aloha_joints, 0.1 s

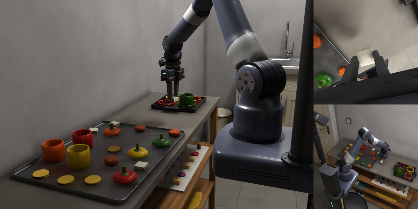R joints 36 40 86 1 55 -20, 436 -272 130, 0 1 -100, -29 -96 -1, 33. Torso joints 580. Base. Camera -3 917 461, 38 -88 -28, -92 -39 -3
[0.631, 0.695, 1.501, 0.011, 0.955, -0.345, 0.30, 0.580, 0.000, 0.000, 0.000]

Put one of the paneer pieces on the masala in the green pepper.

[0.713, 0.767, 1.373, 0.005, 1.000, -0.528, 0.28, 0.580, 0.000, 0.000, 0.000]
